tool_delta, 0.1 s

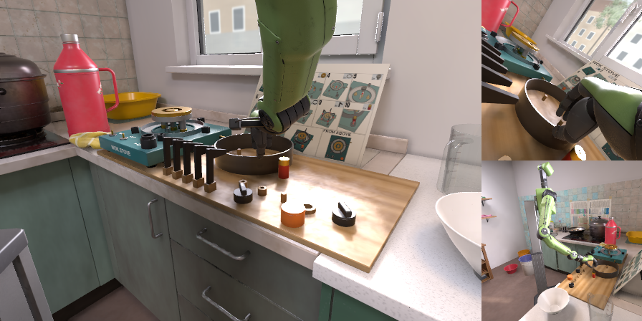R 38 214 646, -4 91 42, -8 -42 90, 18, tips 15 30 124, 21 63 125, 4 63 126, -13 64 122. Base. Camera 1097, -1 35 94, 100 2 0

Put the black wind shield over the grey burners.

R503497515500499503499t500500500i500500500m500500500r500500500 B500500500
